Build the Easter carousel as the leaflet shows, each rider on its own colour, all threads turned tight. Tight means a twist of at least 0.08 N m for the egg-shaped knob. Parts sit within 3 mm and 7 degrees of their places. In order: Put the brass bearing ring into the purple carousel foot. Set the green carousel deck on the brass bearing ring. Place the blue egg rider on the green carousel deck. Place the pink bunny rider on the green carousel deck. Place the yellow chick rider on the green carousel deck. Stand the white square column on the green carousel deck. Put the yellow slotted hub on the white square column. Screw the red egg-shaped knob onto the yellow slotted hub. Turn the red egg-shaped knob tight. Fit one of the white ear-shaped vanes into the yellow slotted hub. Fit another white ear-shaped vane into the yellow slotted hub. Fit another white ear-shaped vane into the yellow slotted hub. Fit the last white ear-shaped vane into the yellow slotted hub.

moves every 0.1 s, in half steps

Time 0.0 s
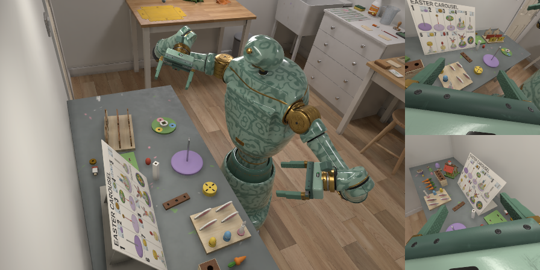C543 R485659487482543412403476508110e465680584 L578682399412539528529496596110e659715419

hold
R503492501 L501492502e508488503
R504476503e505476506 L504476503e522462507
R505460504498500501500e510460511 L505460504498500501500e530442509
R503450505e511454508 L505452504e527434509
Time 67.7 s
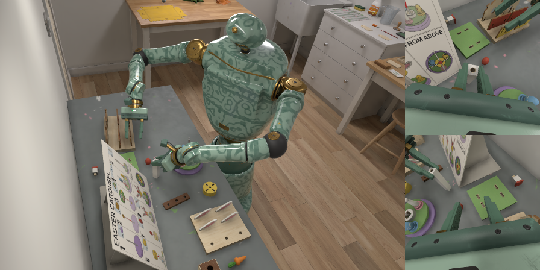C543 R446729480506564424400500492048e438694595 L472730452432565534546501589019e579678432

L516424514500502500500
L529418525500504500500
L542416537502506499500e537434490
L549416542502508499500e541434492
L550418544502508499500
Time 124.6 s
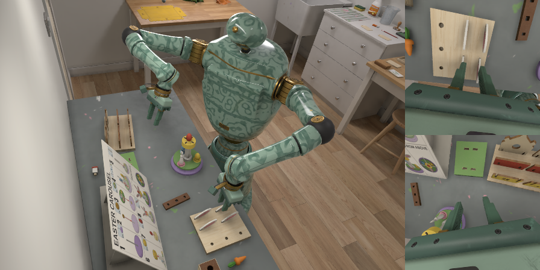C543 R463713492473592471433504574043e434653562 L541735404492600499463498593027e609653428

R417502532484474517500 L540524473502488478500e484522495
R417502532484472517500 L523528484502494487500
R419502531481472516500 L511528494499498494500
R421502530481474515500 L503518501
R422500532481474515500
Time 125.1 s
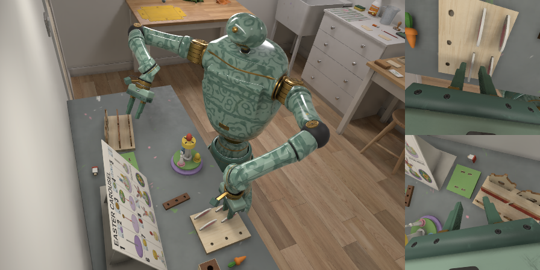C543 R440714500471580448415504553043e434663595 L545741401500600500459500591027e607658427

R421500530480472513500 L500500500
R423500529480472513500
R431500527480476513500
R439500525483478511500
R454498520487484509500
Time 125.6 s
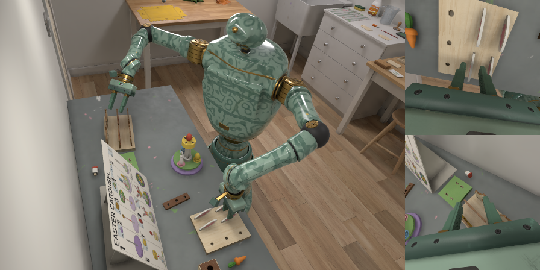C543 R420714507477567429405501531043e443671617 L545741401500600500459500591027e607658427

R470498511491490505500
R485498506496494502500
hold
hold
R503500501
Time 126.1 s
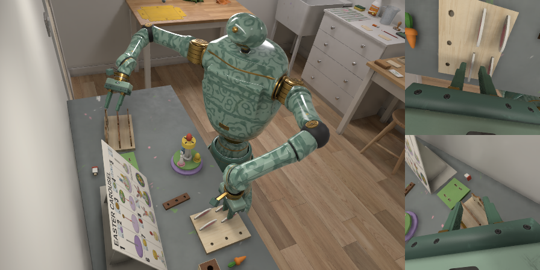C543 R417714508479564426404500527043e445671619 L545741401500600500459500591027e607658427

L501502502
L501518502
L504534503498498501500
L503544501
L501548502
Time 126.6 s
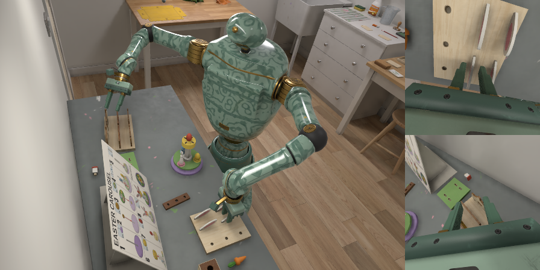C543 R417714508479564426404500527043e445671619 L546749401500600499458501591027e606662427

L501538502
L501524502
L501512502
hold
hold
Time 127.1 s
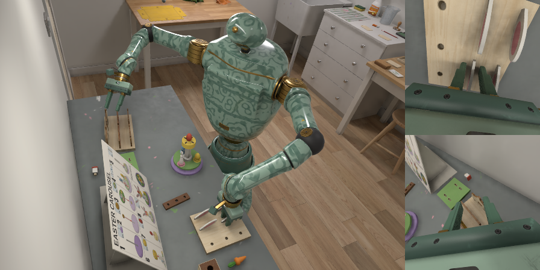C543 R417714508479564426404500527043e445671619 L546754402500600499458501591027e605665427

L500498500498500501473
hold
hold
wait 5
L502498499
hold
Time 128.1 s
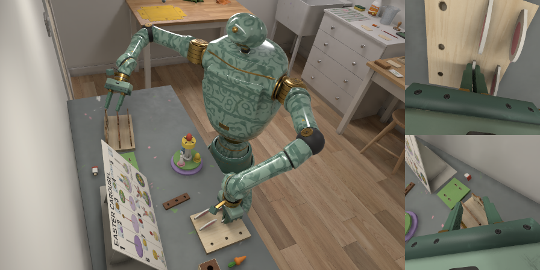C543 R417714508479564426404500527043e445671619 L546754401499600498458501591004e605665427

hold
L500480500
L499458503500502500500
L496444513500506500500
L488436529502512499500
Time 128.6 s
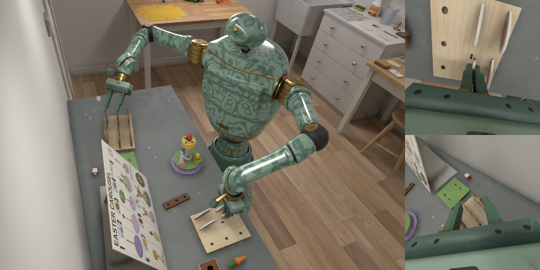C543 R417714508479564426404500527043e445671619 L545744403499600498461501592004e607661427

L477444550502522499500
L466454569502530499500
L461458581501534497500
L461458586501534497500
L461458586502534499500
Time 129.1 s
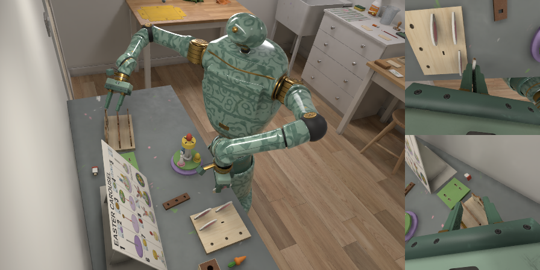C543 R417714508479564426404500527043e445671619 L535732424501600498490502599004e602651429

L462458583502536499500
L460460584502536499500e457464518
L461460586502534499500e452464520
L461458586502534499500e454474520
L462458583502536499500e451474523
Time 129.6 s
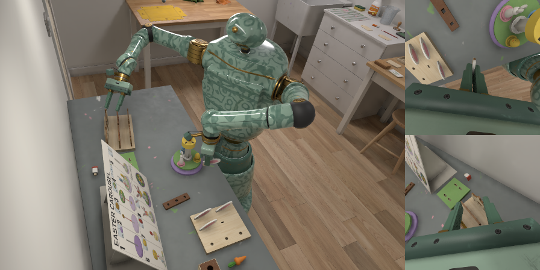C543 R417714508479564426404500527043e445672619 L524720447502600499524501597004e591642433

L462458583502536499500e449474527
L459458582500534500500
L464462578500532500500
L468468568501530497500
L476480553502522499500
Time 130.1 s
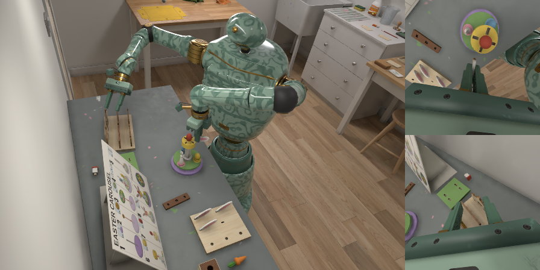C543 R417714508479564426404500527043e445672619 L513711468503600498553500585004e577636442

L482494539500516500500
L490510523500510500500
L497520511
L501514502
L502504499
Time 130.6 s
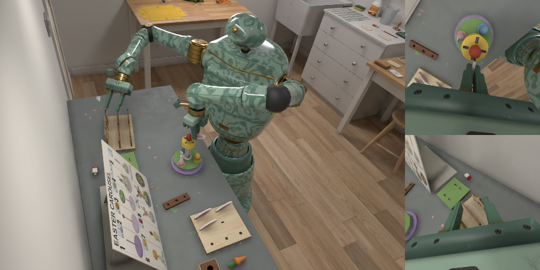C543 R417714508479564426404500527043e445672619 L511713472503600497557500582004e572637444

hold
hold
L501510497499500503500
L503518496
L504518498
L502516499
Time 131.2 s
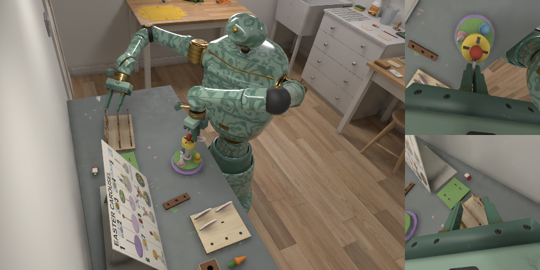C543 R417714508479564426404500527043e445672619 L512716471502600497557501582004e572638443

L500514500
L500514500
L502514499
L502512499
L500508500
